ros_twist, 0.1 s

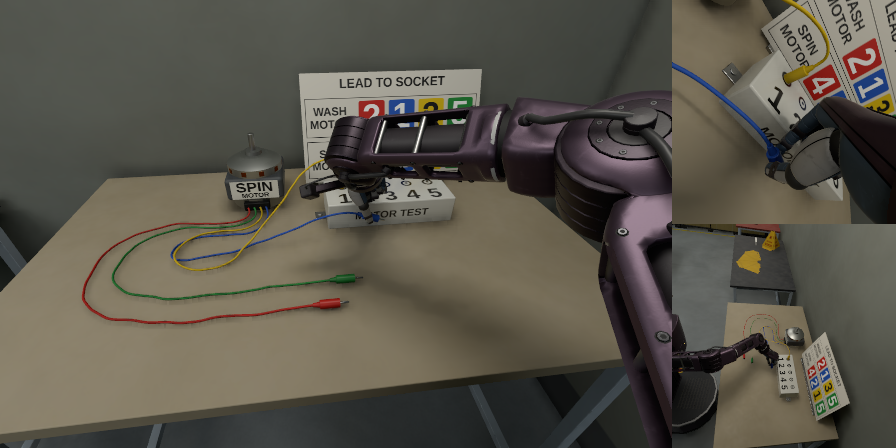R 633 -66 54, 5 -29 -95, 100 4 4, 3, tips 13 27 105, 13 49 106, 5 37 55, -8 34 50, -18 34 45. Base. Head -1 35. Camera 139 -2 384, 81 -1 -58, -1 -100 0

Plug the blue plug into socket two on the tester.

twist: {linear: {x: 0.076, y: -0.019, z: 0.091}, angular: {x: 1.23, y: -0.03, z: -0.16}}
gripper: {position: 0.000}
thumb: {thumb_x: 0.001, thumb_y: 0.014, thumb_z: -0.009}
index: {index_x: 0.003, index_y: -0.012, index_z: -0.011}
middle: {middle_x: 0.000, middle_y: 0.000, middle_z: 0.000}
ring: {ring_x: 0.001, ring_y: 0.006, ring_z: -0.010}
little: {little_x: 0.000, little_y: 0.000, little_z: 0.000}
cmd_vel: {linear: {x: 0.000, y: 0.000}, angular: {z: 0.00}}
head: {pan: 0.00, tilt: 0.00}
